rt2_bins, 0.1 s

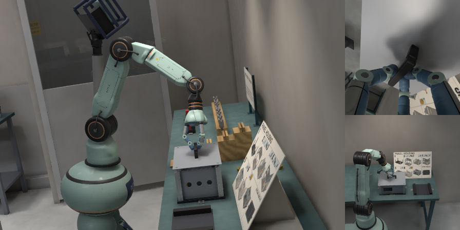R 400 -202 1042, -8 -41 -91, 100 -4 -8, 8, tips 0 -17 147, 6 7 143, -6 7 143. Base. Camera 454 -1988 1636, -7 97 -24, 99 4 -13

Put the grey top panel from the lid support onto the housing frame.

0 128 127 126 128 128 128 255 128 128 128 128 128 128 128 128 128 128 128 128
